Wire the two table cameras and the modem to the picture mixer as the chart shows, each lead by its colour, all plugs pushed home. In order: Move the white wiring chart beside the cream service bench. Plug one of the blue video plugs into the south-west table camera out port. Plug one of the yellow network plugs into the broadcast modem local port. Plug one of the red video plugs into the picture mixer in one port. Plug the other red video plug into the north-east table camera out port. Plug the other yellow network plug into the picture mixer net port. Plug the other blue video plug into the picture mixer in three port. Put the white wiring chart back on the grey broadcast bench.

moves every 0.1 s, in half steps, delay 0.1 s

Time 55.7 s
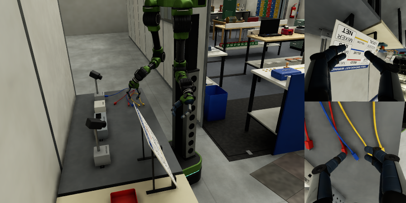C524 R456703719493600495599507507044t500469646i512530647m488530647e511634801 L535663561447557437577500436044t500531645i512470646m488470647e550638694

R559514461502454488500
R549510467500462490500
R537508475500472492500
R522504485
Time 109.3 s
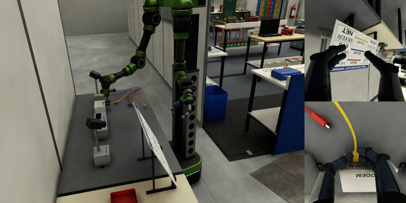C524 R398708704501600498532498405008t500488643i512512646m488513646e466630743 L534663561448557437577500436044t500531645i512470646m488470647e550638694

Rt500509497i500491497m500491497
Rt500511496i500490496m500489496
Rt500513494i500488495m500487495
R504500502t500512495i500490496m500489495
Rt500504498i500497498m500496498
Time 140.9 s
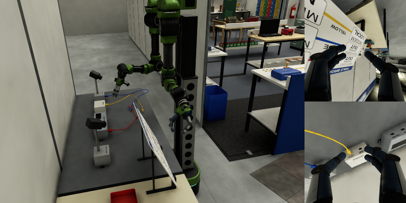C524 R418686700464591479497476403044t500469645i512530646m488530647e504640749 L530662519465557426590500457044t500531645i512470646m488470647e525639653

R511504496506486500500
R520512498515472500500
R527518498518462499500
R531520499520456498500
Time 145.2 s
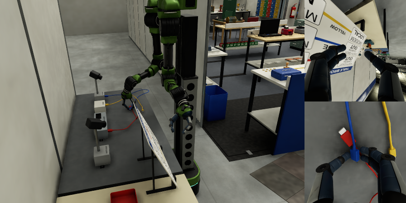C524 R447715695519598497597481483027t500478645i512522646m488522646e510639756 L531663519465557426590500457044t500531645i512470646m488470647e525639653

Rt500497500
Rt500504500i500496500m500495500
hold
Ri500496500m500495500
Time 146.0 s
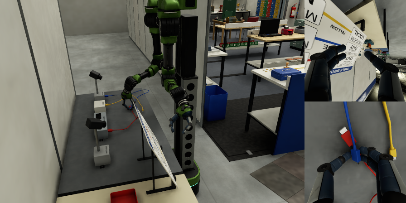C524 R447715695519598497597481483019t500481645i512518646m488517647e510639756 L531663519465557426590500457044t500531645i512470646m488470647e525639653

Rt500515494i500489496m500489495
Rm500491497
hold
hold
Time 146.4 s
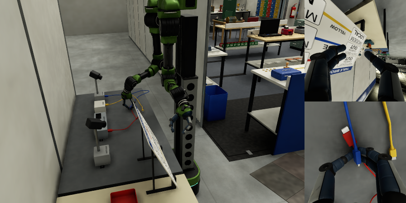C524 R447715695519598497597481483009t500488643i512513645m488513645e510639756 L531663519465557426590500457044t500531645i512470646m488470647e525639653

hold
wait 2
R500496500
R498486501
R494474500
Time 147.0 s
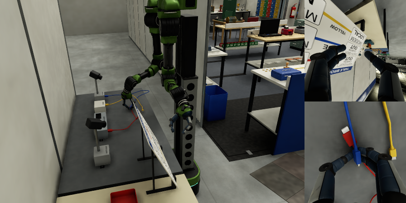C524 R447715695519598497597481483009t500488643i512513645m488513645e510639756 L531663519465557426590500457044t500531645i512470646m488470647e525639653

R491466499
R491464499
R491464499
R494468500
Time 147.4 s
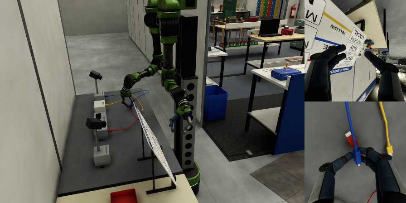C524 R445709695519598497597481483009t500488643i512513645m488513645e510639756 L531663519465557426590500457044t500531645i512470646m488470647e525639653

hold
R498490501
hold
hold
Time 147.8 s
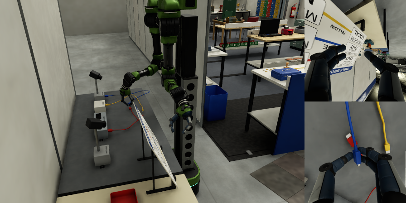C524 R444707694519598497597481483009t500488643i512513645m488513645e510639756 L531663519465557426590500457044t500531645i512470646m488470647e525639653

hold
hold
R481488506502512508500
R459478510505524515500
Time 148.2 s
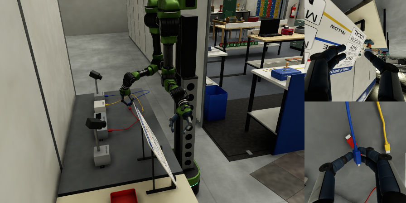C524 R444707695518598497597482482009t500488643i512513645m488513645e510639756 L531663519465557426590500457044t500531645i512470646m488470647e525639653

R443470513506534521500
R439472512508538525500
R442480507510536526500
R448492499511534528500
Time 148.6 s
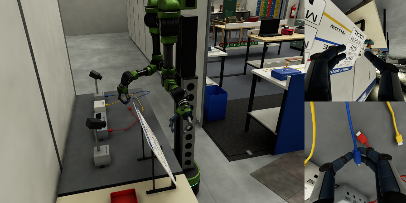C524 R434702696505600498592495462009t500488643i512513645m488513645e507640753 L531663519465557426590500457044t500531645i512470646m488470647e525639653

R456508486513528529500
R463522476516524531500
R469532468518518530500
R474538464517516528500
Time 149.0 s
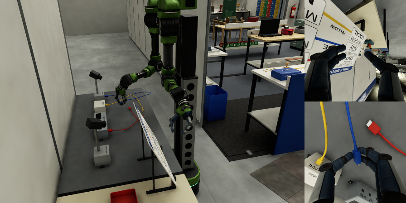C524 R427705693489599507585513449009t500488643i512513645m488513645e502640747 L531663519465557426590500457044t500531645i512470646m488470647e525639653

R481540466514512525500
R485538473510510518500
R492536481505506511500
R496534487504504505500
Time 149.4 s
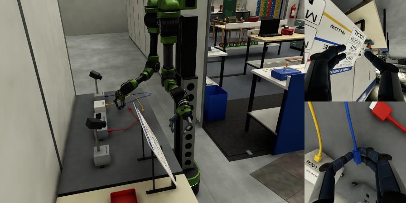C524 R423712688478596515580526445009t500488643i512513645m488513645e497639739 L531663519465558426590500457044t500531645i512470646m488470647e525639653

R500528492
R498520494500502500500
hold
R500504500
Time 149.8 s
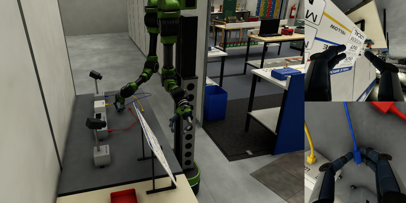C524 R423716687478596516579527445009t500488643i512513645m488513645e495639736 L531663519465557426590500457044t500531645i512470646m488470647e525639653

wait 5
Rt500505498i500496499m500496499
Rt500501500i500499500m500499500
Rt500498500i500502500m500501500
Rt500497500i500503500m500503500
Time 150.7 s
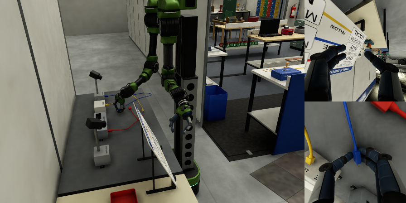C524 R423716687478596516579527445010t500486644i512514645m488513646e495639736 L531663519465557426590500457044t500531645i512470646m488470647e525639653

Rt500497500i500504500m500504500
Rt500492500i500509500m500510500
Rt500486501i500515501m500518501
Rt500487502i500517502m500519501
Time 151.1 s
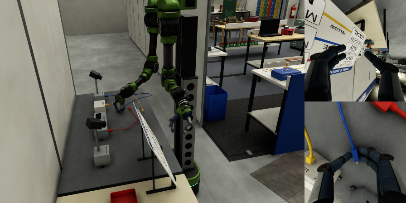C524 R423716687478596516579527445022t500480644i512519645m488519645e495639736 L531663519465557426590500457044t500531645i512470646m488470647e525639653

Rt500491501i500516502m500518501
Ri500514502m500516501
Ri500514502m500514502
Ri500513502
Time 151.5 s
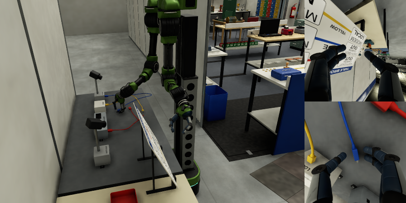C524 R423715687478596515579527444044t500469645i512529645m488531645e495639736 L531663519465557426590500457044t500531645i512470646m488470647e525639653

Ri500513502m500511502
Rm500511502
Ri500512502
R505508503i500513502m500511502
R505506503t500499501m500510503
R505506503501500502500
R505504503i500512502
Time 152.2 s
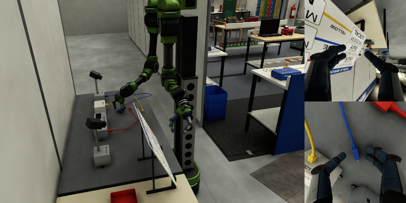C524 R422714687478596515579527444047t500468645i512532646m488532646e495639737 L531663519465557426590500457044t500531645i512470646m488470647e525639653

R505502503i500511502
R505496503i500510502m500509502
R506486505m500507502
R505470503i500506501m500505501
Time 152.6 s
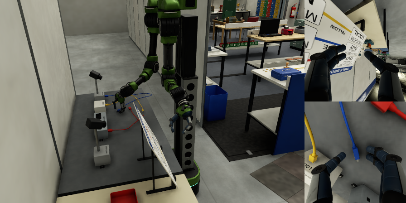C524 R423714687477596515579527444052t500468646i512537648m488536648e495639737 L531663519465557426590500457044t500531645i512470646m488470647e525639653

R503454503i500501500m500501500
R501442502i500492499m500493499
R501438504500502500500i500490498m500492498
R501448504i500492499
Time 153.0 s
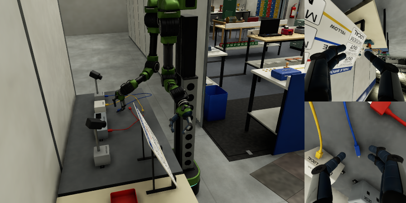C524 R423706687477596516579528445052t500468646i512537648m488536648e497639739 L531663519465557426590500457044t500531645i512470646m488470647e525639653

R502466501
hold
Rm500499500
R501498502
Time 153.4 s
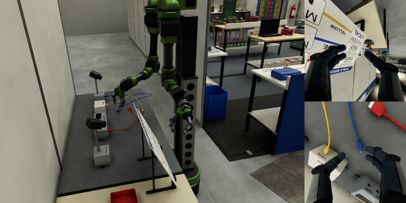C524 R423701687477596516578528444047t500468646i512531647m488532647e497639740 L531663519465557426590500457044t500531645i512470646m488470647e525639653

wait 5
R501500502
hold
hold
R496480520497504505500t500501500i500499500m500499500 L482456510500502492500
R491460538496506507500 L463414516499504484500
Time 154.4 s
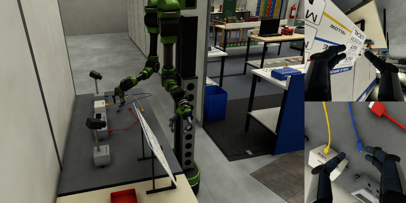C524 R423700688477596516578528444046t500468646i512531647m488531647e497639740 L530662519466558426590499457044t500531645i512470646m488470647e525639653

R486448557495510512500 L444382521497508476500
R484448563493512512500 L435376526496508474500
R481450568493514512500 L424380532496510472500
R481454568492514515500 L417386536495512470500
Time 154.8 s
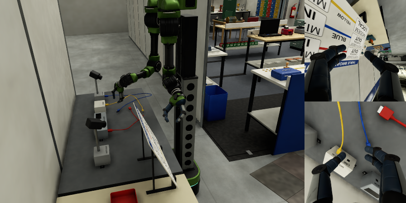C524 R420692697472595514572530438045t500468646i512531647m488530647e501640746 L520643523471561426587485454044t500531645i512470646m488470647e528639653

R482458570492514515500 L408396543493514469500
R480460573492516515500 L402406549493516469500
R481462575494516514500 L396418557491518469500
R482464577495518516500 L394430564491520469500
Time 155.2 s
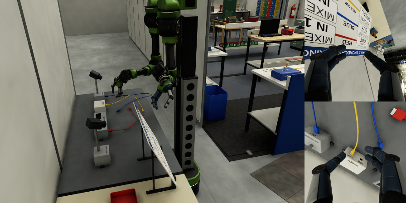C524 R416685708465593512564533430045t500468646i512531647m488530647e506640752 L504627530477563426579468448044t500531645i512470646m488470647e530639650

R482464577495518516500 L390446571491522471500
R481464575493518517500 L390458578493524471500
R484464576493518517500 L390476586496526472500
R485464576493518517500 L392490592496530474500
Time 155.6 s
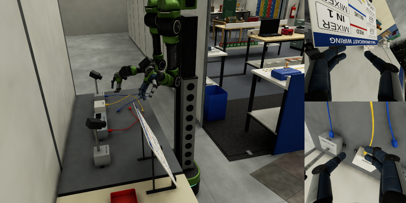C524 R412680721459590512554535423045t500468646i512531647m488530647e511639756 L485619542479564426565453441044t500531645i512470646m488470647e533639648

R485464576495520518500 L398508596501532475500
R487462575495520516500 L403520601503536474500
R487462575493520517500 L411532605505538475500
R487462575493520517500 L416542607508540477500
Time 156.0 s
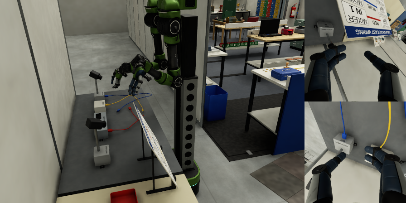C524 R409674733452587513541536416045t500468646i512531647m488530647e516638757 L469621558475568431546445430044t500531645i512470646m488470647e537639647

R488464577492520515500 L425550611510540478500
R488464577491520513500 L432554613513542479500
R488466577490520514500 L442558618515542481500
R488468577489520512500 L451560620518542482500
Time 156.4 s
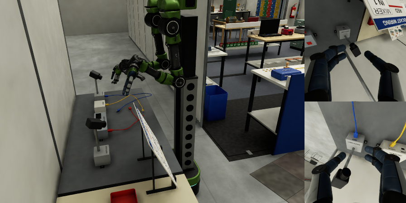C524 R407668744447584514531534411045t500468646i512531647m488530647e520638756 L457628574470574439525445421044t500531645i512470646m488470647e541639645

R489470579488520510500 L458562622520542483500
R489470579488520508500 L465564624520544483500
R489474581485518507500 L472564626520544483500
R489476581483518507500 L480566627521544485500
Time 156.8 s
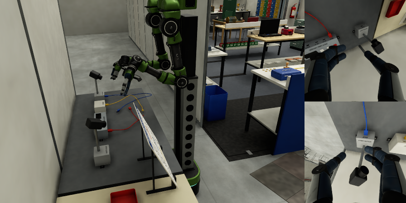C524 R404663758444582514517528405045t500468646i512531647m488530647e521638752 L449639597465583456497453412044t500531645i512470646m488470647e548637642

R490478583483516505500 L485566628521544485500
R490480583481516506500 L489566629519544486500
R492484584480514504500 L493566628518544484500
R492486584481512506500 L495566629516544485500
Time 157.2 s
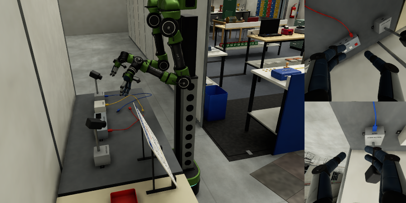C524 R402660772443582509508517402045t500468646i512531647m488530647e519638748 L447650618463589473472462412044t500531645i512470646m488470647e552636637

R495488585483512505500 L499568628516544485500
R499490584483512505500 L500568630514544485500
R503492585483512507500 L502568629512544484500
R507492586486510509500 L502568629510542484500
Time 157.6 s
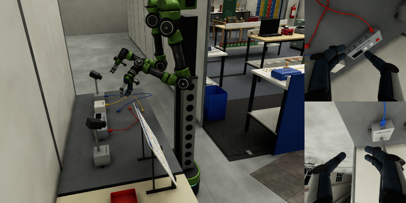C524 R401659786441581504502506400045t500468646i512531647m488530647e515639745 L446660639466593488449471419044t500531645i512470646m488470647e552636631

R511492584488510510500 L502570629507542483500
R517494583491510511500 L501572627507542483500
R523496581491510513500 L501574627505540482500
R528496579494510514500 L501574627502540480500
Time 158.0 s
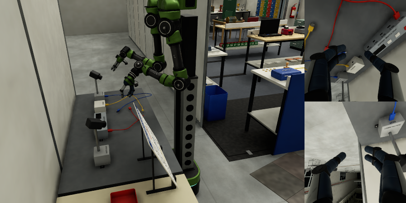C524 R403658799437577502496500400045t500468646i512531647m488530647e512639743 L446672661474596498429479432044t500531645i512470646m488470647e545637629

R534498577497510518500 L501578625502540480500
R540502576500510519500 L502580623502538480500
R545506572502512520500 L502586616502536480500
R548510567505512522500 L501590613500536481500
